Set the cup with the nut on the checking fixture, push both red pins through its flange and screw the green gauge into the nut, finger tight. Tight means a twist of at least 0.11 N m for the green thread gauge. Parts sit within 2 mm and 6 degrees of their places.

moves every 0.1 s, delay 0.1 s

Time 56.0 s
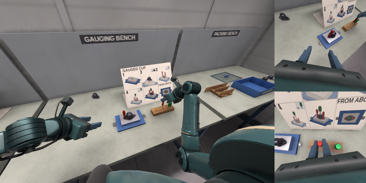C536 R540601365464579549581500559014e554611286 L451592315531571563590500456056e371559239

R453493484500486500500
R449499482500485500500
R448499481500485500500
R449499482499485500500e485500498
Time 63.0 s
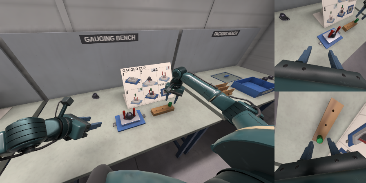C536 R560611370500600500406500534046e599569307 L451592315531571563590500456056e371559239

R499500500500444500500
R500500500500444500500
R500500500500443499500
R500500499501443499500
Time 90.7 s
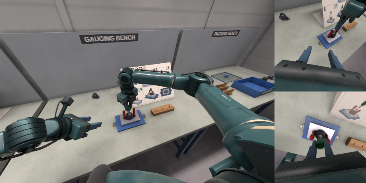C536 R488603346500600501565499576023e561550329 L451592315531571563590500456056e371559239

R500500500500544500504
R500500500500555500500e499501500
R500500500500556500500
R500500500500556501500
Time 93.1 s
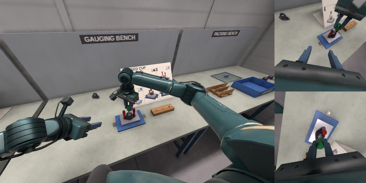C536 R488603346501600501429500571023e559561327 L451592315531571563590500456056e371559239

R500500500500553501500
R500500500500534501500
R500500500500513500500
R499500500500502500500
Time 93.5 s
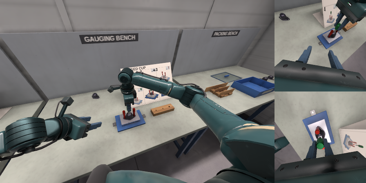C536 R488603346501600501482500598023e558563326 L451592315531571563590500456056e371559239

hold
R500500500500500500511
hold
hold
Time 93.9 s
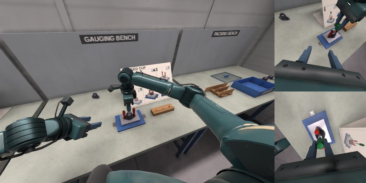C536 R488603346501600500483500599023e558563326 L451592315531571563590500456056e371559239

hold
R500500500500496500500
R500500500500477500500
R500500500500456500500
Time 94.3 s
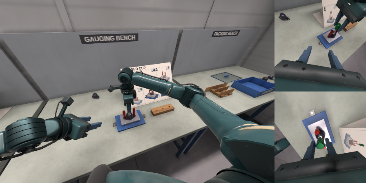C536 R488603346501600500477500597034e558563326 L451592315531571563590500456056e371559239

R500500500500446500500e503491502
R500500500500444500500
R500500500500443500500
R500500500501443499500
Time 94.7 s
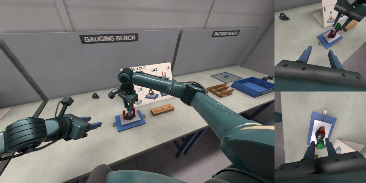C536 R488603346501600500421500561034e559561327 L451592315531571563590500456056e371559239

R500500500501443499500
R500500500500444500500e502492502
R500500500500444500500
R500500500500444499500
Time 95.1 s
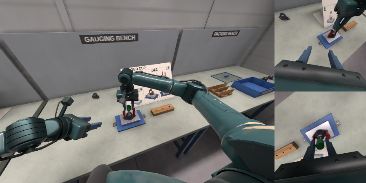C536 R488603346500600501404501472034e560557328 L451592315531571563590500456056e371559239

R500500500500444499500
R500500500500443499500
R500500500500444500500e502492501
R500500500500444500500
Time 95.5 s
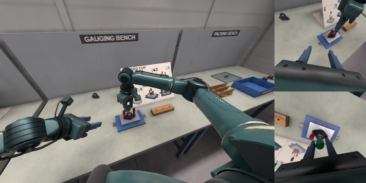C536 R488603346501600501455501410034e560555328 L451592315531571563590500456056e371559239

R500500500500443500500
R500500500501443499500
R500500500501444499500
R500500500500443500500
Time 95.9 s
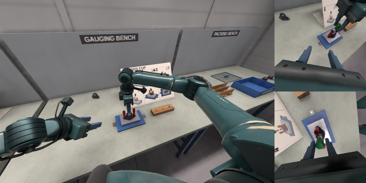C536 R488603346501600501536501407034e560554328 L451593315531571563590500456056e371559239

R500500500500444500500e501494501
R500500500500444499500
R500500500500444499500
R500500500500443500500
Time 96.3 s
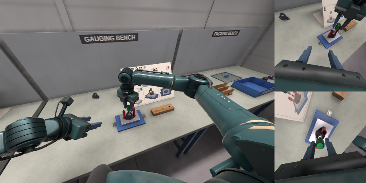C536 R488603346501600500593499464034e560551329 L451592315531571563590500456056e371559239

R500500500500443500500
R500500500500444500500e502495500
R500500500500443500500
R500500500501448500500
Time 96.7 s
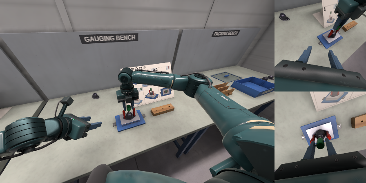C536 R488603346501600500590499544034e561550329 L451592315531571563590500456056e371559239

R500500500501466500500
R500500500500487500500
hold
R500500500500500500479
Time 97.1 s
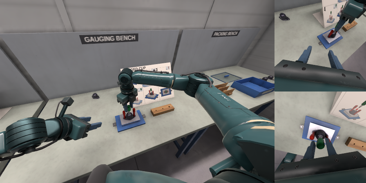C536 R488603346501600500565499576034e561550329 L451593315531571563590500456056e371559239

hold
hold
hold
R499500500500504500500
